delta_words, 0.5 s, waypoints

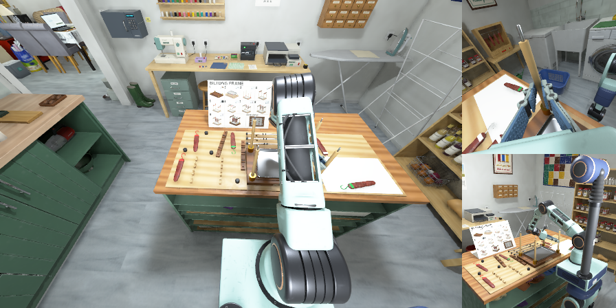R 405 551 409, 66 39 -64, -70 0 -72, 14. Base. Camera 716, 0 76 65, 100 0 0

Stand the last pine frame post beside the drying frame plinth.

R down 6 tipaway 0 close 14 B500500500
